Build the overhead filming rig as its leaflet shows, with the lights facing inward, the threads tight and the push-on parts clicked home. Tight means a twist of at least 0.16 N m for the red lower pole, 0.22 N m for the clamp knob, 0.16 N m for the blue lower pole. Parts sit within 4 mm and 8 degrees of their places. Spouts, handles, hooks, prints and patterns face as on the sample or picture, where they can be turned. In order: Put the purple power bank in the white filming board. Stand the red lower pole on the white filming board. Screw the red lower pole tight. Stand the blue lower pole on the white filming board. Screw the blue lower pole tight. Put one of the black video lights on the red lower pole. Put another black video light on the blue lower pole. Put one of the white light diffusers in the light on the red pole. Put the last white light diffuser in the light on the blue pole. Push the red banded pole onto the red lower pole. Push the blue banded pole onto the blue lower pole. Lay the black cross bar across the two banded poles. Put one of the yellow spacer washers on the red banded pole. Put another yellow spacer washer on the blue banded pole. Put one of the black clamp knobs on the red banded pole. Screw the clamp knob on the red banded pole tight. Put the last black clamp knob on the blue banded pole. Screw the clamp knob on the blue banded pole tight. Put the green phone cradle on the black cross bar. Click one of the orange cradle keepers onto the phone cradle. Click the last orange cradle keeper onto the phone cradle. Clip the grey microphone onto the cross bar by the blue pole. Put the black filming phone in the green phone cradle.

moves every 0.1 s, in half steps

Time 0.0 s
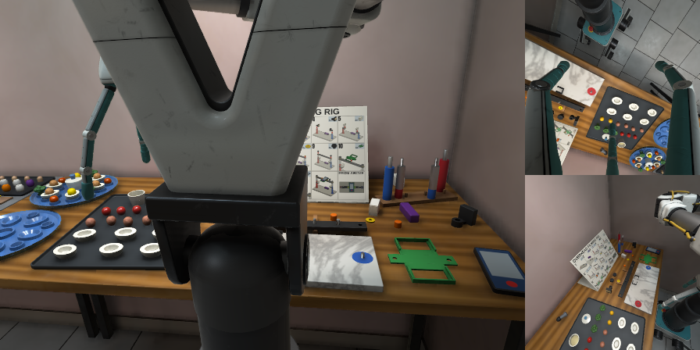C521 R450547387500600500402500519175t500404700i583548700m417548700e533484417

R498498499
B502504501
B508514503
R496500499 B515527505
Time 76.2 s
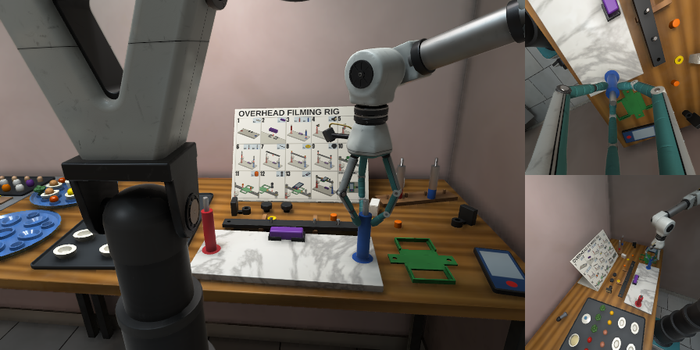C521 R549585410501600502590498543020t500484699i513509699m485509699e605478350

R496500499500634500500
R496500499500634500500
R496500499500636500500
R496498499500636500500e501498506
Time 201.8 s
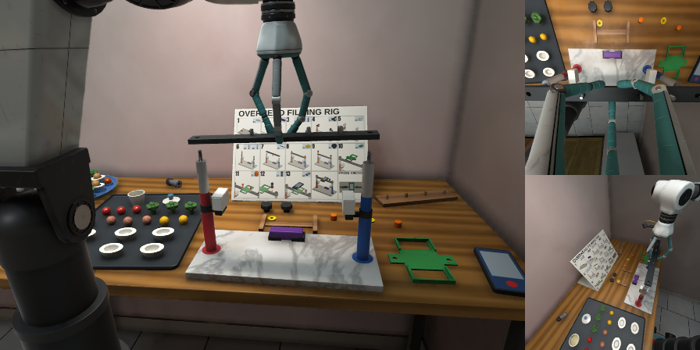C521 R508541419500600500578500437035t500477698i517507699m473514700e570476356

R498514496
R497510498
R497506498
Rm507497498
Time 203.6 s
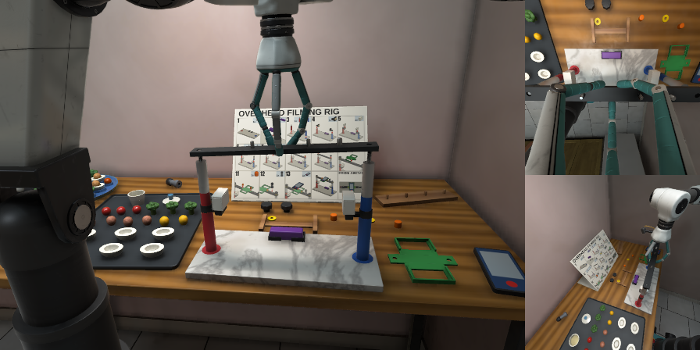C521 R508547419501600500577499437035t500477698i517507699m473514700e569477356

hold
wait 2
R497498498
hold
hold
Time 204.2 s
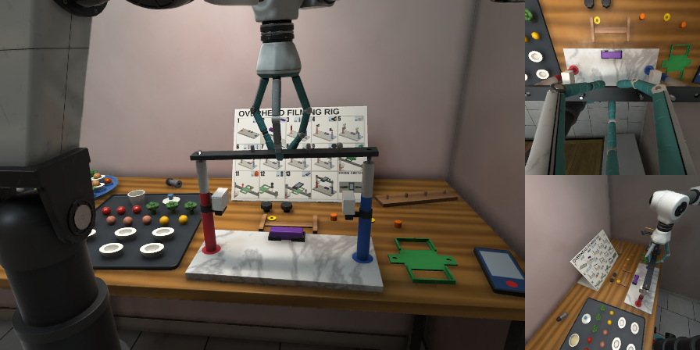C521 R508549419501600500577499437035t500477698i517507699m473514699e569477356

R498504499502500501500
R500510500502500504500
R501514498502500504500
R501514498
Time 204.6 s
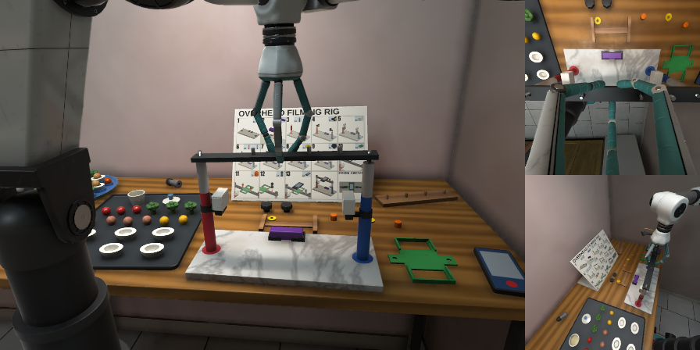C521 R509550419500600501577501437035t500477698i517507699m473514699e570477354

hold
hold
R496498499
hold
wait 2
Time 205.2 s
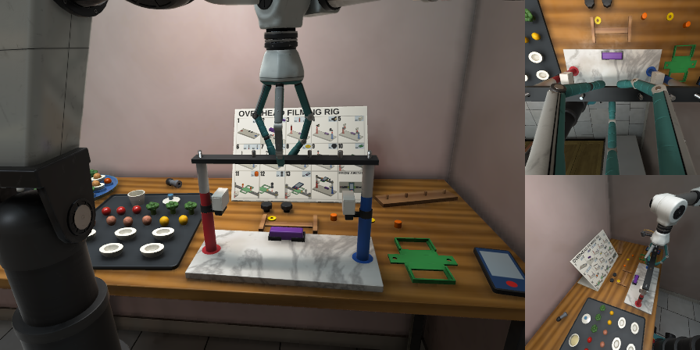C521 R509552419499600501577501437035t500477698i517507699m473514699e570477354

Ri496500499m505498499
R497494498i499500500m502499500
R497480498t500499500i501500500m499500500
R497464498t500498500i501501500m499501500
R497452498t500497500i502502500m499501500
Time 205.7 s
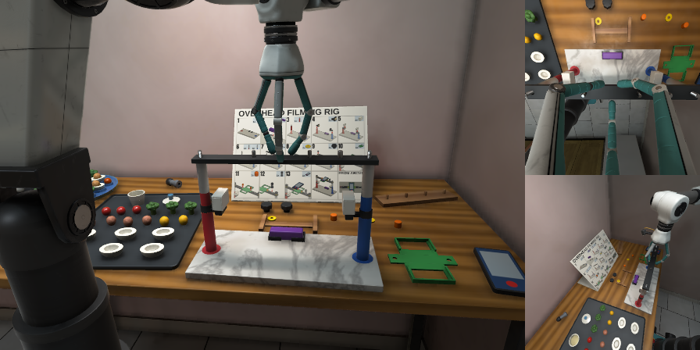C521 R509549419499600501577502437037t500476698i518507699m472515700e570477354

R497452498t500496500i505504500m497502500
R496466499t500490501i513509500m493505500
Rt500491501i512508500m494504500
Ri508506500m498502500
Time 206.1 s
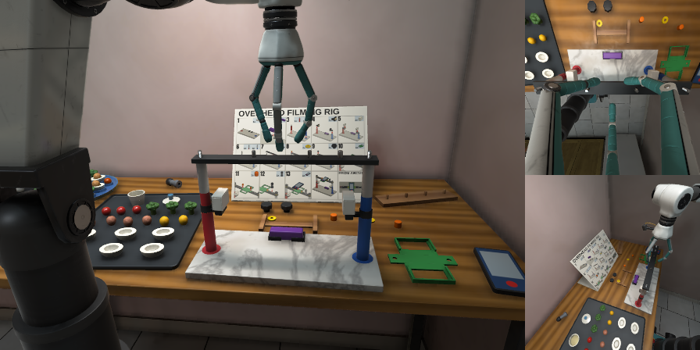C521 R509543419499600501577502437060t500465699i531516699m466519700e570476354

R497496498t500498500m502499500
Ri500501500
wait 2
R504496511500502500500t500502500i498499500m503499500
R514496525497506500500t500504500i496498500m505497500
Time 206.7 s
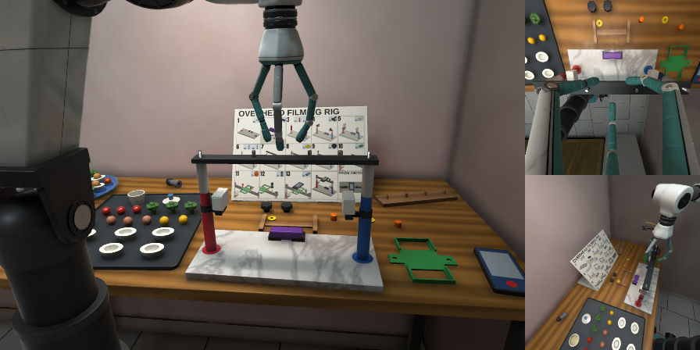C521 R509543419499600501577501437060t500464699i531518699m468518700e570476354

R529502554496512499500t500504500i496498500e499506524
R539510581492516497500t500502500m503498499e495514554
R539526601492522494500t500505499i494496499m507496498
R529542609490526493500t500501500i499499500m502499500
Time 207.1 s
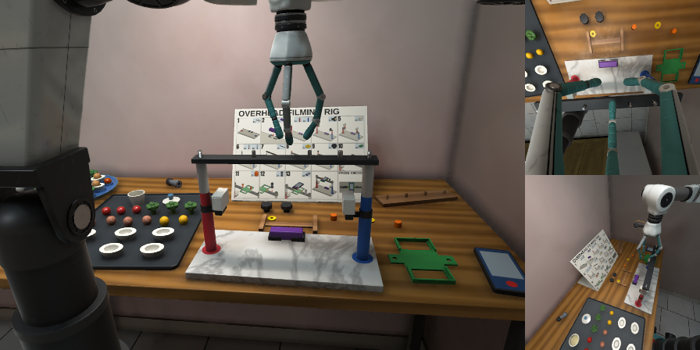C521 R515545431500600497571498430047t500469699i526515699m475515699e569479363

R508564603490528493500t500504499i494497499m505497499
R488580590490526493500t500499501i502501501m497502501
R467594575492524494500
R454600563493522492500
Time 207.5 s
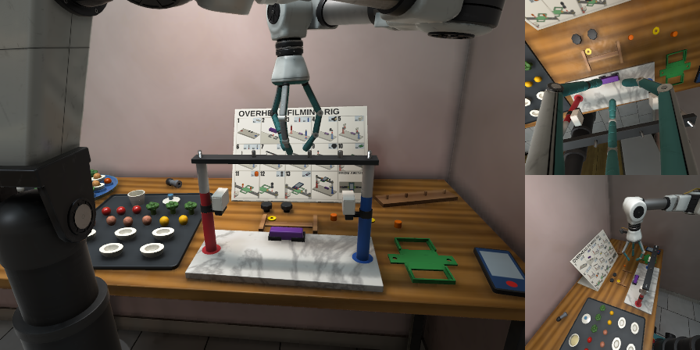C521 R516556445502600491561492421044t500471699i524514699m476514699e564487381

R449608552495522494500i501501500
R451612543496522492500
R458616536494522491500
R464618528493522492500
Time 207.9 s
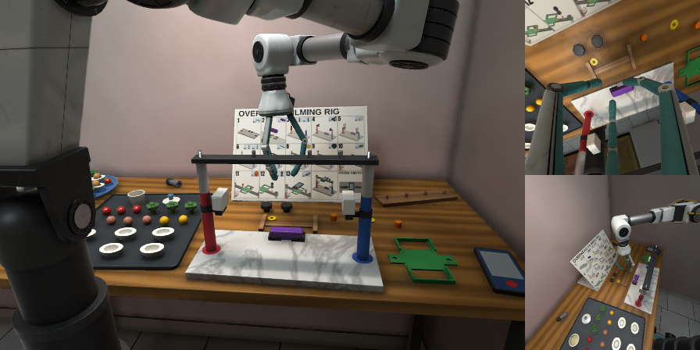C521 R508577455505599485548485414048t500470700i526515700m474515699e556497394

R472620521495520494500
R479616515495518494500
R488594506498514493500
R493566502498510496500
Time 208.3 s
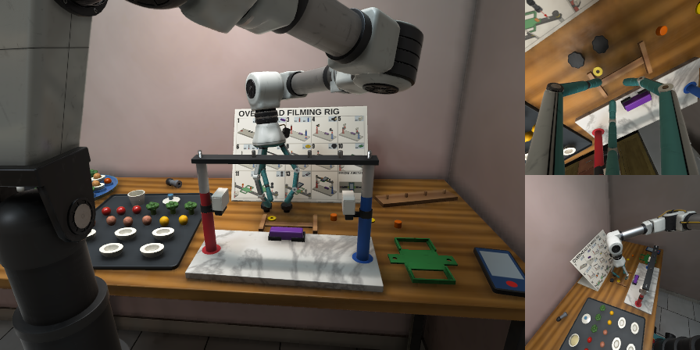C521 R504597458507598480537479410048t500470700i526515700m474515699e549507401

R497534500
hold
hold
hold
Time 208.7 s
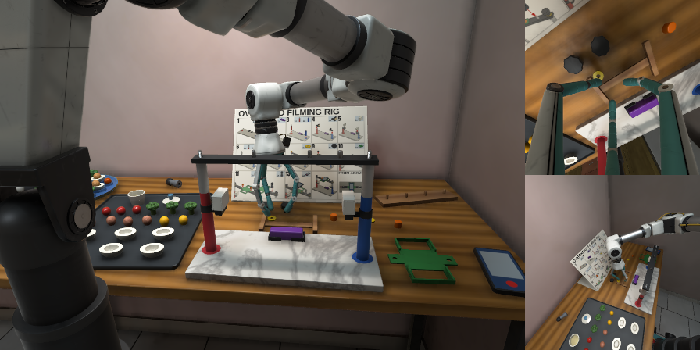C521 R504602459507598480535479409048t500470700i526515700m474515699e547509401

hold
R497510498501502498500
R497522498
R497530498
R497528498
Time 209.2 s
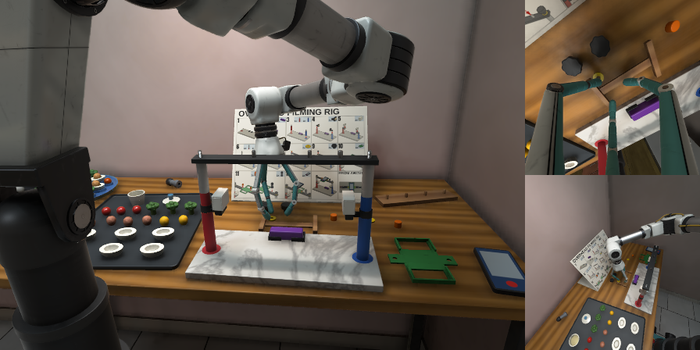C521 R504605458507598480534479408048t500470700i526515700m474515699e547510401

R497522498
R498516499
R506508499
R511504498
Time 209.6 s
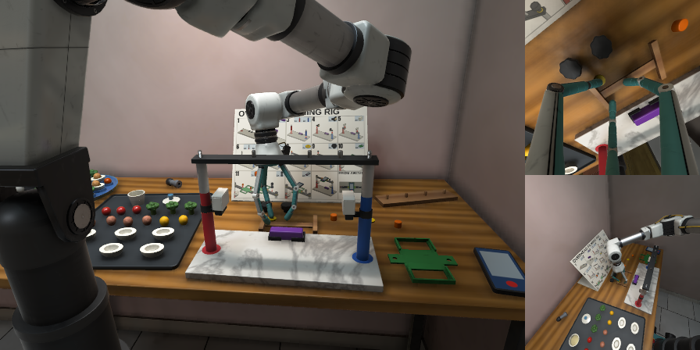C521 R504608459507598480534479408047t500471699i526515700m474515699e546511402

R520504497
R521502498t500497501
R521502498t500496501
R520502497
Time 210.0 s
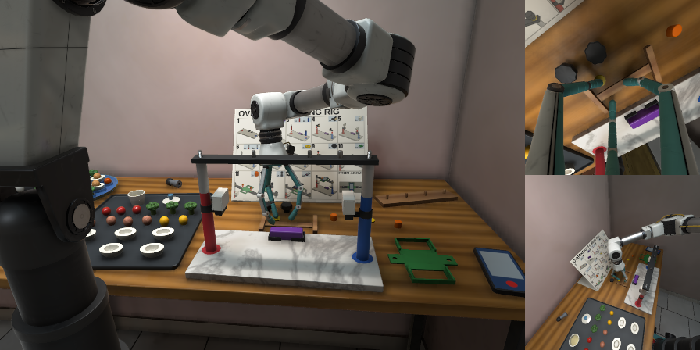C521 R507608459507598481534480408046t500472699i526515700m474515699e547510400

R514496498500500500500t500495501
R507490498
R500480500503504500500t500496501
R495472506507510500500
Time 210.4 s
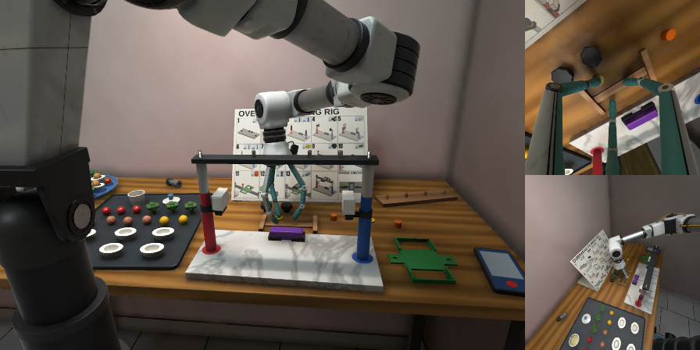C521 R509607459507598481534480408049t500468700i526515700m474515699e548510399

R491468516520526503500t500501500
R485472524531538505500t500502500
R485478524530538507500
R489484519524530505500
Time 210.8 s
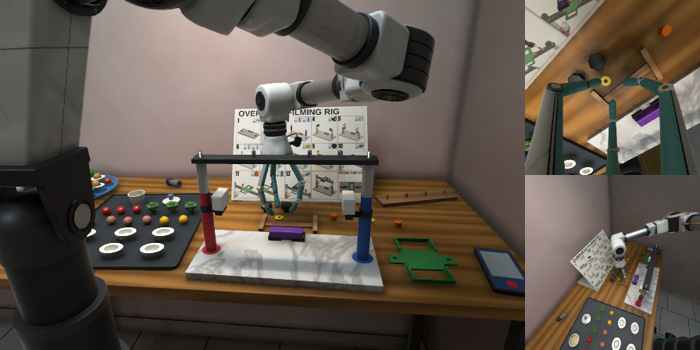C521 R507603463502600494517494402048t500469700i526515700m474515699e552508394

R492490511515518504500
R494496505
hold
hold
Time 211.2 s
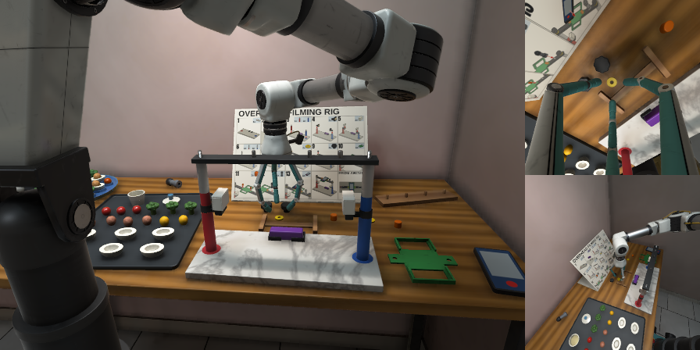C521 R507602465500600501510500400048t500469700i526515700m474515699e553508392

hold
hold
R498508499t500506500i495497500m504497500e499496504
R499520502499500502500e498502503
R499532502t500506499i495497500m504497500
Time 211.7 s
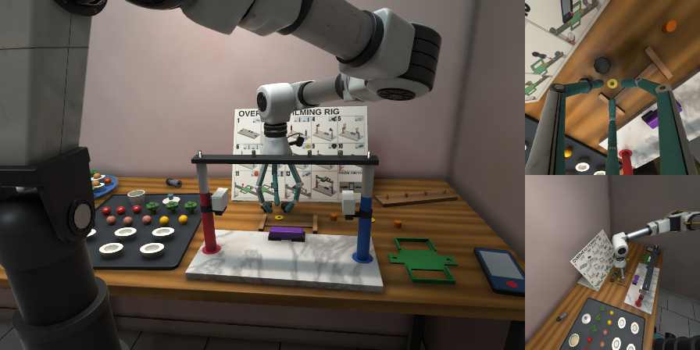C521 R507604466500600500509500400038t500475700i522513700m477513699e553507393

R498538499t500506499i495497500m504498500
R498536499t500506500i495497500m504498500
R498526499i495497500m504498500
R498514499t500504500i495497500m504498500
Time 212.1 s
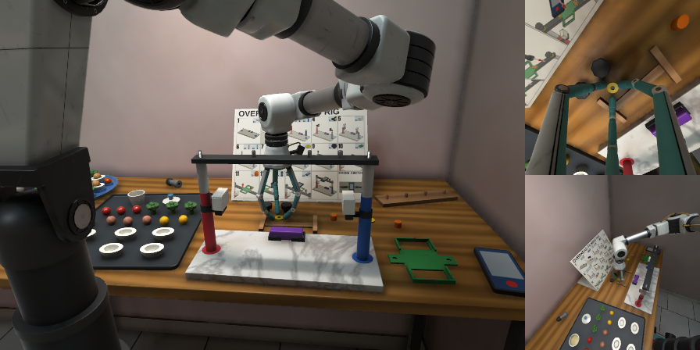C521 R507610466500600500510500400027t500481700i516509700m482510699e552510394

Rt500505500i495497500m504498500
Rt500505500i496497500m504498500
Rt500501500i496497500m504498500
Ri500500499m504498500
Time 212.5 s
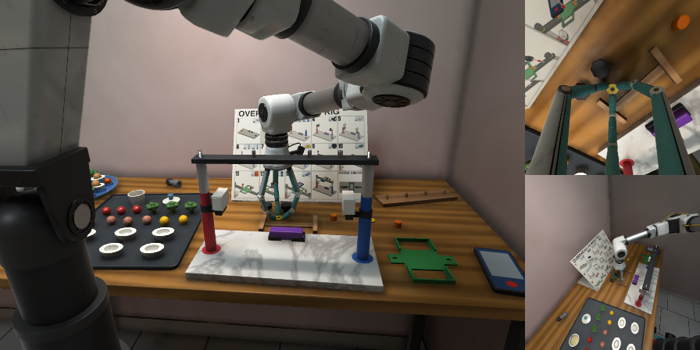C521 R507610466500600500510500400019t500484700i513508700m486508700e551510394

Rt500504499i496498499m503498499
Rt500509497i491495497m507496497
Ri490494497m507495497
Ri491494497
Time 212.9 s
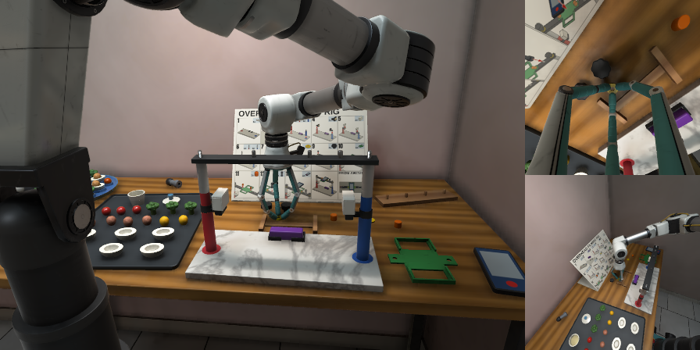C521 R507610466500600500510500400011t500489698i510506698m489506698e551510394

Rm506497498
Rt500506499i491495497m508496498
Rt500507498i490494496m509495497
R498496496t500508497i489493495m510494496
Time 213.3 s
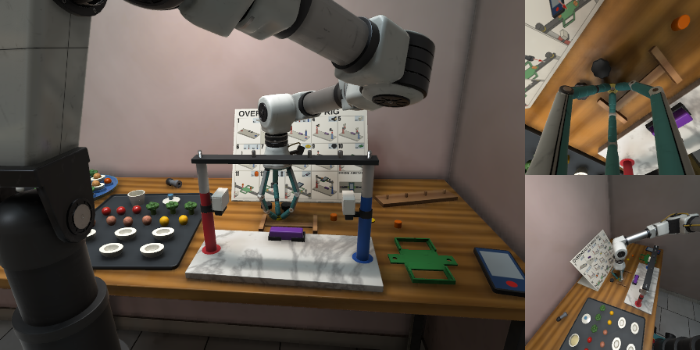C521 R507610466500600500510500400011t500489698i511506698m489506698e551510394

R498482496
R498458496
R498428499
R497404498
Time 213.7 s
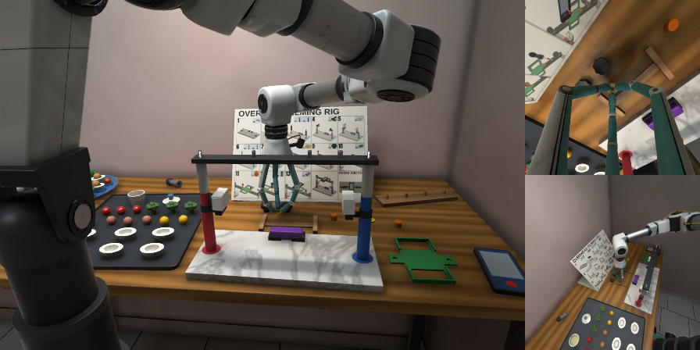C521 R507602466500600500509500400011t500489698i510506698m489506698e553508393

R494384495
R488374489
R480370480
R471374471
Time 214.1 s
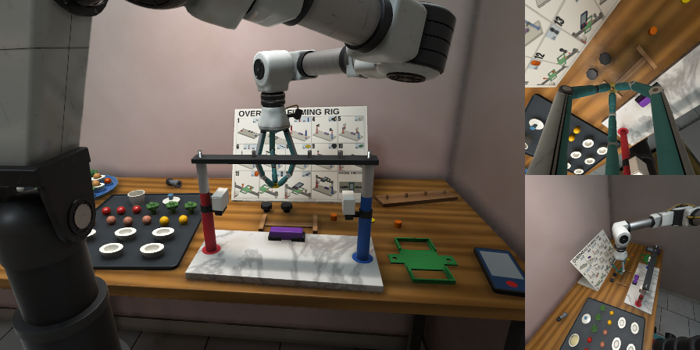C521 R505582464500600500509501400011t500489698i510506698m489506698e556501392

R463378460
R453386450
R444394441
R434406434
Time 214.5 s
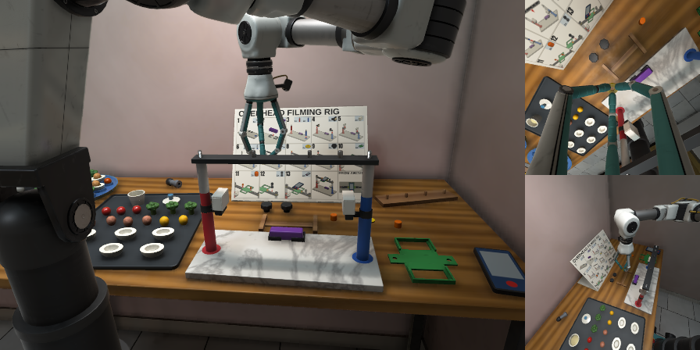C521 R498565457500600501510501400011t500489698i510506698m489506698e558495391

R428416426
R422424420
R419432415e493484520
R417438414e491486526
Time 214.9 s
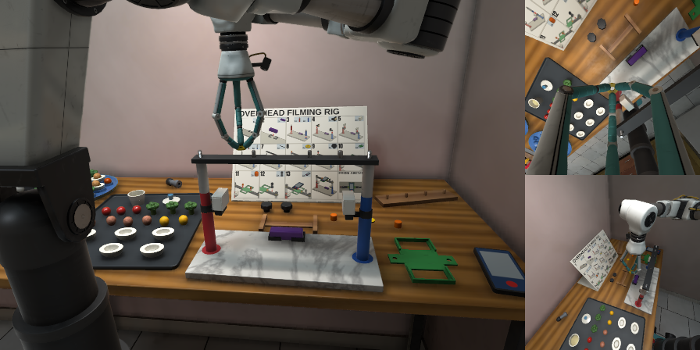C521 R484550443500600501510501400011t500489698i510506698m489506698e557492394

R416442412
R416444415e479478545
R418444416e473470553
R428452426e476462549
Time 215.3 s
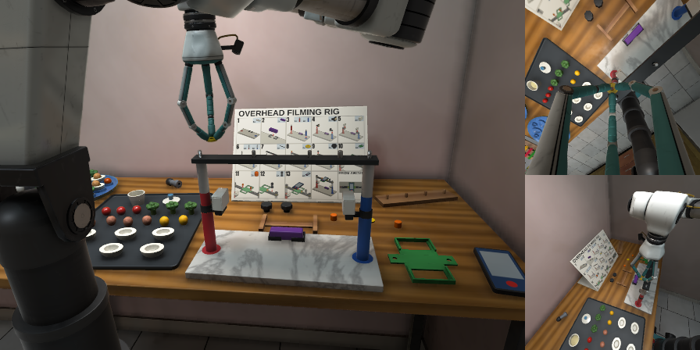C521 R470541428500600501510501400011t500489698i510506698m489506698e553489403

R444468441e480462537
R464482461e494466518
R481490479
hold
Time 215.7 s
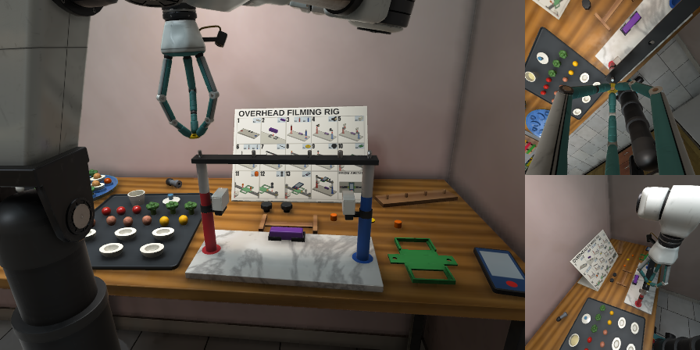C521 R464538422500600500510500400011t500489698i510506698m489506698e549483410

hold
hold
hold
R499510502
R502522504
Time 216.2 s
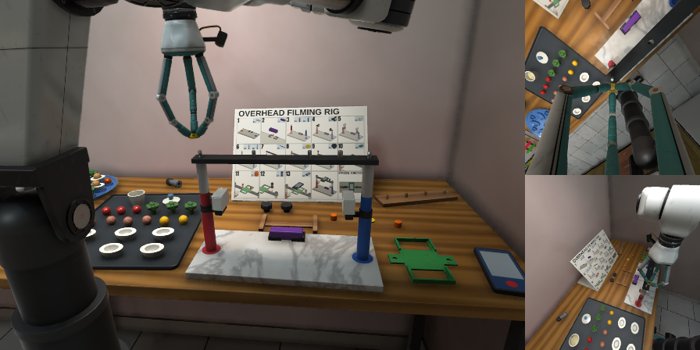C521 R464538422500600500510500400011t500489698i510506698m489506698e550483410

R505534504
R506538505
R503534502
R500528500
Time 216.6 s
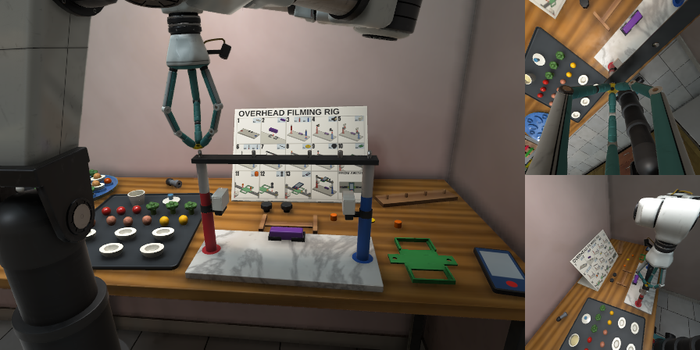C521 R466544423500600500509500400011t500489698i510506698m489506698e551486407

hold
hold
R497500498
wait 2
R497504498
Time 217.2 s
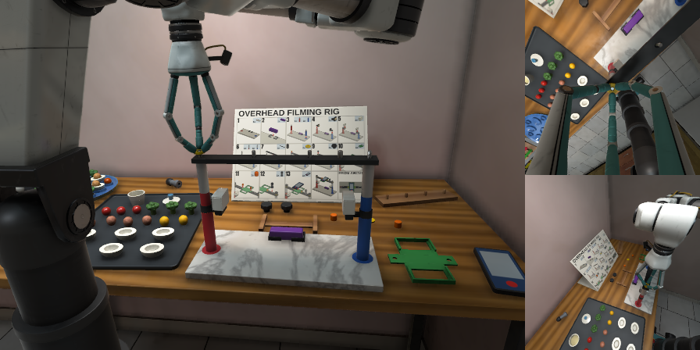C521 R466546423500600500510500400011t500489698i510506698m489506698e551487407

R497508498
R497512498
R497512498
hold
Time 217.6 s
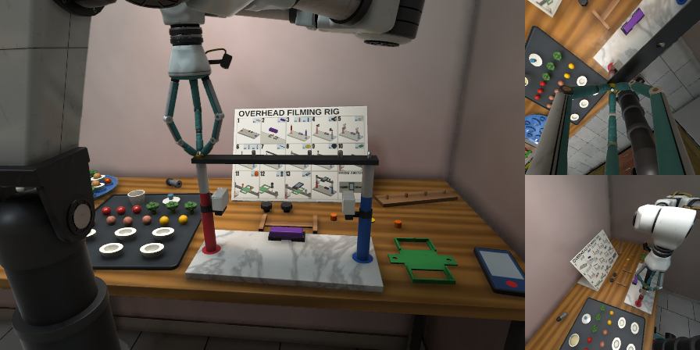C521 R466548423500600500510500400011t500489698i510506698m489506698e551488406

hold
hold
Rt500506498i490494497m509495497
R498496499t500499500i498499499m501500499
R498482499t500490501i507504501m493504501
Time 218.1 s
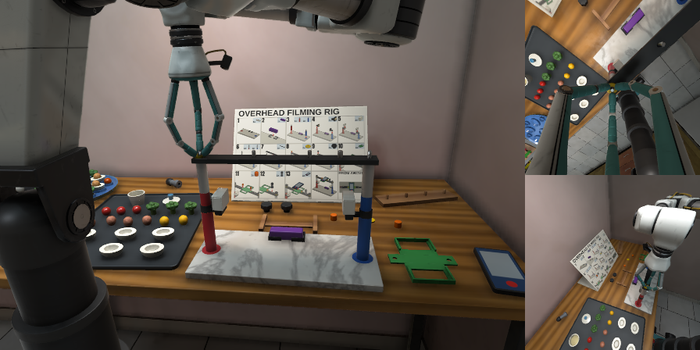C521 R466548423500600500510500400011t500488698i510506698m489506698e551488406

R497466500t500487501i511506501m489506501
R496452499t500490501i510506501
R497452498i505503501
R497466498
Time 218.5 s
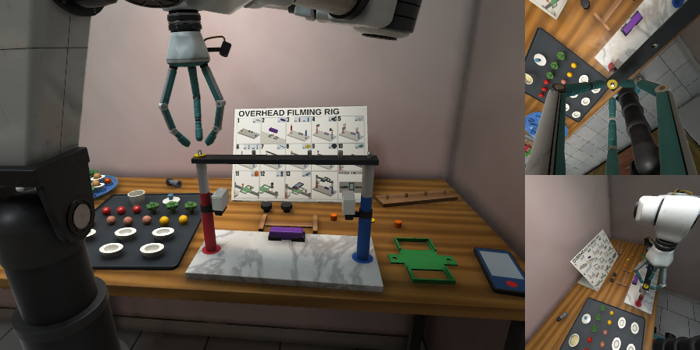C521 R466541424500600500510500400036t500476699i521512699m479512699e551485407

R497480498
R497492498
hold
hold
R511496498t500497500i503502500m497502500
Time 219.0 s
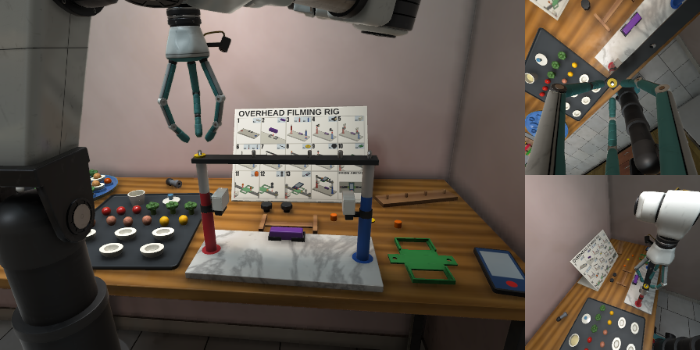C521 R466540424500600500510500400036t500476699i521512700m479512699e551484408

R531496498t500494500i505503500m495503500
R568496498
R600496499
R623498499
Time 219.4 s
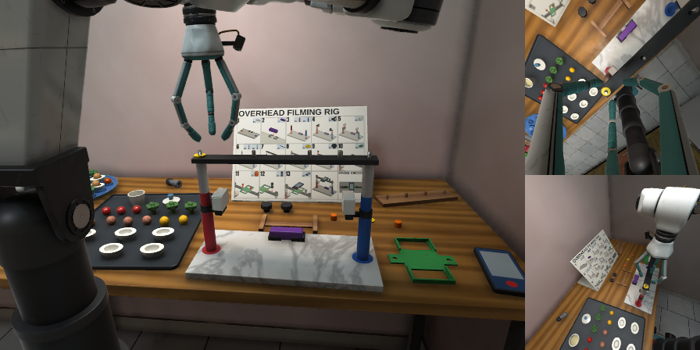C521 R475540424499600500510500400048t500470699i526515700m474515699e558483396

R632500500
R635504503
R634508507
R632516513
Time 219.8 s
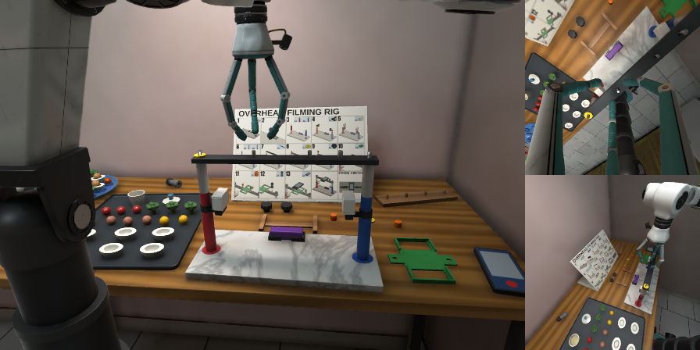C521 R499541424499600500510500400048t500470699i526515700m474515699e568479370

R628526518
R624536527
R621548532
R613558539
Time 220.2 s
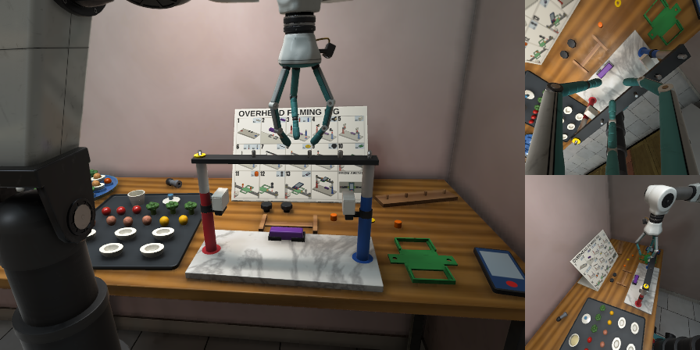C521 R520547428499600499510500400048t500470699i526515700m474515699e570476355

R607568544
R597576550
R589582554
R583586556
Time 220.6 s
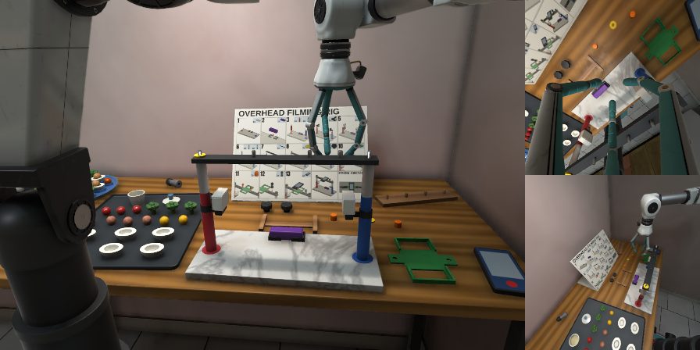C521 R538559437499600499510499400048t500470699i526515700m474515699e570477354

R580590557e497524535
R579592558e495522544
R577594557e492528551
R573596556
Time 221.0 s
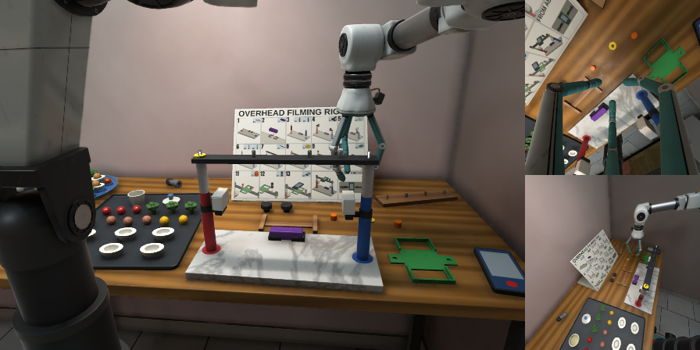C521 R553575447499600499510499400048t500470699i526515700m474515699e569482362

R571600552
R563604546
R555602541
R537586527
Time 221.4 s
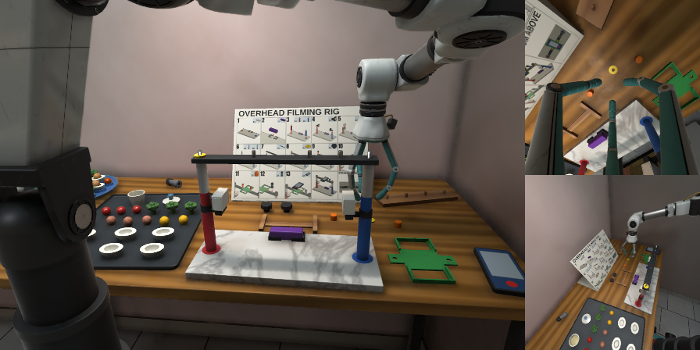C521 R563591454499600499510499400048t500470699i526515700m474515699e566489372

R519564514
R506536505
hold
hold
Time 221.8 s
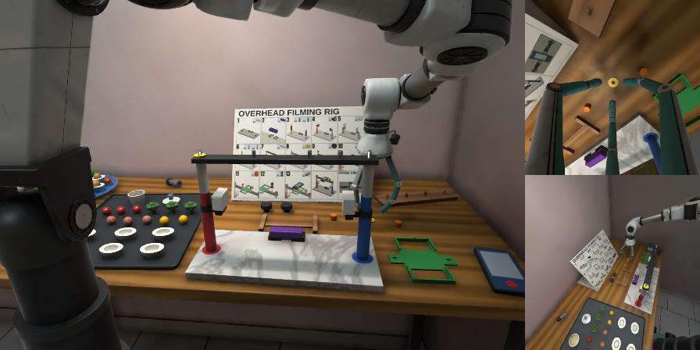C521 R567602457499600500510500400048t500470699i526515700m474515699e564493375

hold
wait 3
R497494498
hold
hold
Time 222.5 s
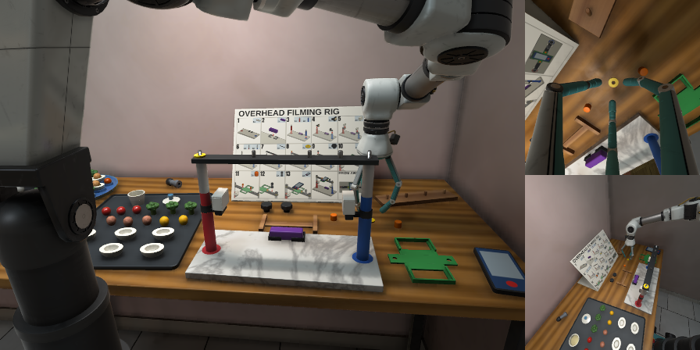C521 R567602457500600500510500400048t500470699i526515700m474515699e564493375

hold
hold
R500508497t500505500i495497499m504498500
R502518497
R501532496t500505500i496497500m504498500
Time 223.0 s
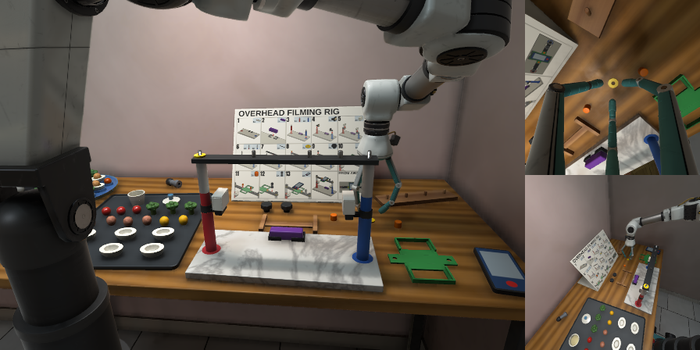C521 R567604457500600500510500400040t500474699i523513699m477513699e564494375

R500536497t500504500i497498500m504498500
R498534499t500504500i496498500m504498500
R498524499t500504500i496498500m504498500
Rt500504500i496498500m504498500
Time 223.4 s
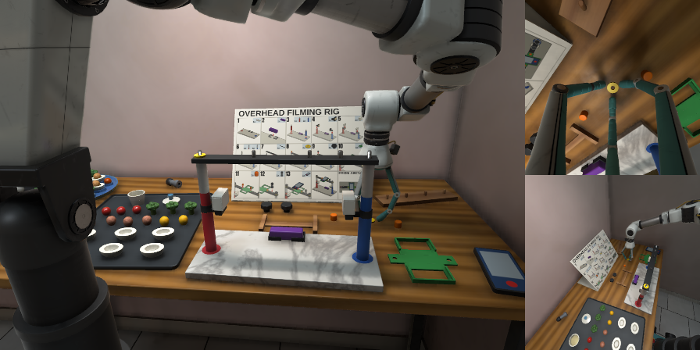C521 R568610457500600500510500400029t500479699i518510699m481511699e563497377

R497504498t500504500i496498500m504498500
R497500498t500504500m503498500
Rt500504500i496498500m503498500
Rt500504500m503498500
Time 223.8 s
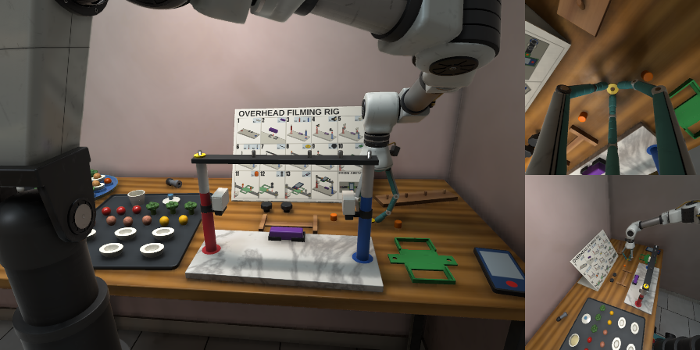C521 R568610457500600500509500400021t500484699i515509699m486509699e563497377

Rt500504500i497498500m503498500
Rt500501500i499499500m501499500
Rt500505498i494496498m506496498
Rt500506498i491495497m508495497
Rt500507498i491495497m509495497
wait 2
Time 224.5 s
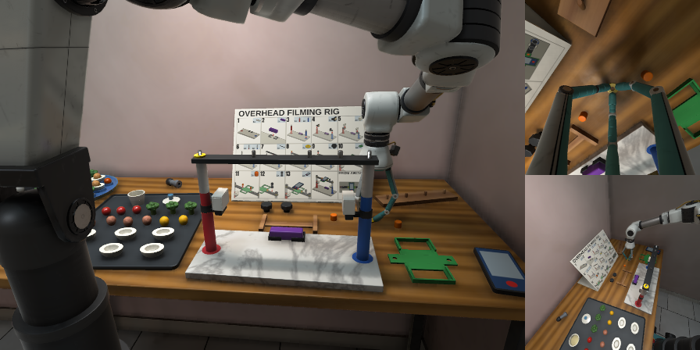C521 R568610457500600500509500400011t500489698i511507698m490506698e563497377

R497488498t500505499i492495498m507496498
R497470498t500506498i491495497m509495497
R498438499t500507497i490494496m510494496
R497408498t500508497i489494495m511494495
